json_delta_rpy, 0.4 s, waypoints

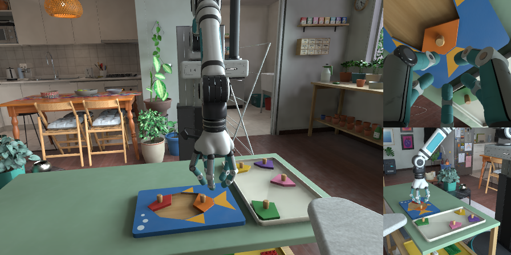R 711 -12 90, 0 0 -100, -2 100 0, 44, tips 0 -30 147, 28 -9 146, 17 24 146, -18 24 147, -28 -9 147. Base. Camera 1299 -79 416, -96 1 -28, 2 100 -3

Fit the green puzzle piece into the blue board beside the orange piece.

{"arm": {"position": {"x": 30.7, "y": 138.9, "z": -7.0}, "rotation": {"roll": 0.2, "pitch": 0.2, "yaw": -0.7}, "thumb": {"thumb_x": 0.0, "thumb_y": -0.1, "thumb_z": 0.0}, "index": {"index_x": -0.7, "index_y": 0.1, "index_z": 0.3}, "middle": {"middle_x": 0.5, "middle_y": 0.4, "middle_z": 0.2}, "ring": {"ring_x": 0.0, "ring_y": 0.2, "ring_z": 0.0}, "little": {"little_x": 0.6, "little_y": 0.0, "little_z": -0.3}}, "base": {"forward": 0.0, "left": -0.2, "turn_left": 0.0}}
